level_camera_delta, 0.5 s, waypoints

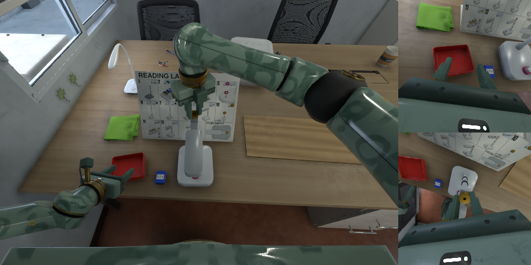R -15 397 366, -1 100 0, 85 0 52, 24. L -271 569 251, 15 64 75, 98 -1 -19, 59. Base. Head 0 54. Camera 680, 0 81 59, 100 0 0

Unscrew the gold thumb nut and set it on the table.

R500501499500379500476 L500500500 B500500500 E501500
